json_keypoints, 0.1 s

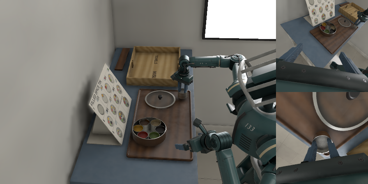R 267 -600 67, 0 -1 -100, 71 -70 0, 31. L 388 103 305, 35 -72 -60, -90 -44 0, 110. Base. Camera 661 1112 1257, -6 -82 -57, -100 9 -3
{"right": {"points": [267.2, -599.0, 186.6, 249.1, -581.8, 66.5, 285.5, -617.5, 66.7]}, "left": {"points": [346.1, 189.4, 377.5, 329.7, 74.8, 305.2, 446.3, 132.2, 304.7]}, "base": [0.0, 0.0, 0.000]}

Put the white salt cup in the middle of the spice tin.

{"right": {"points": [273.4, -589.7, 229.1, 254.1, -571.3, 109.0, 292.9, -609.4, 109.2]}, "left": {"points": [345.7, 190.0, 377.4, 329.4, 75.4, 305.2, 446.0, 132.8, 304.7]}, "base": [-0.1, 0.0, 0.000]}
